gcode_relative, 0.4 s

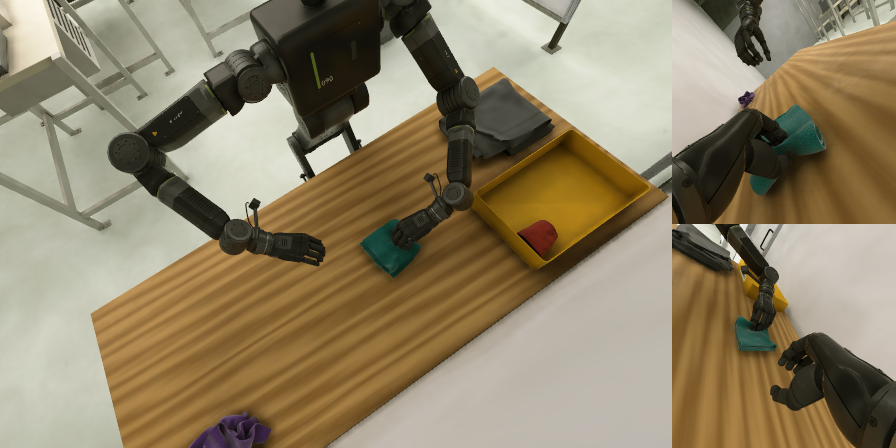R 372 -324 948, 18 25 -95, 55 78 31, 33, tips 15 23 124, 21 70 125, 4 71 125, -12 70 121, -28 73 109. L 446 -63 822, -4 -35 -93, 12 93 -36, 7, tips 16 -39 123, 20 -61 125, 4 -60 125, -12 -54 121, -28 -56 109. Base. Camera 718 -326 1786, -41 11 -91, 53 84 -14

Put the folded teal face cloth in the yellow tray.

T1 G91 G1 X0.0 Y0.0 Z0.0 A0.0 B0.0 C0.0 S32.5
T2 G91 G1 X-0.3 Y-4.5 Z1.3 A-1.6 B0.3 C0.0 S0.0
